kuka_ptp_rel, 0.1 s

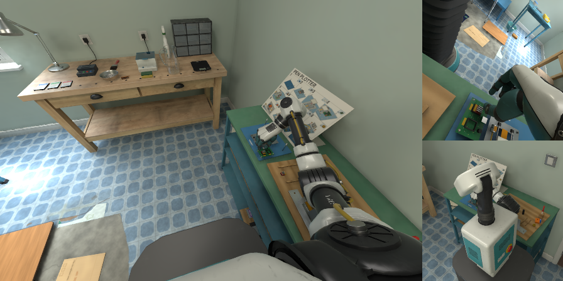R joints 31 38 77 74 -112 -85, 444 -394 77, -3 0 -100, -2 100 0, 9, tips 15 30 124, 15 63 126, 6 43 74, -10 40 66, -21 39 60. Torso joints 358. Base. Head -15 48. Camera 82 -25 655, 62 -17 -76, -26 -97 0

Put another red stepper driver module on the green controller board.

PTP_REL {A1 -0.31, A2 0.10, A3 0.58, A4 0.11, A5 0.27, A6 -0.15}
GRIP(8.2)
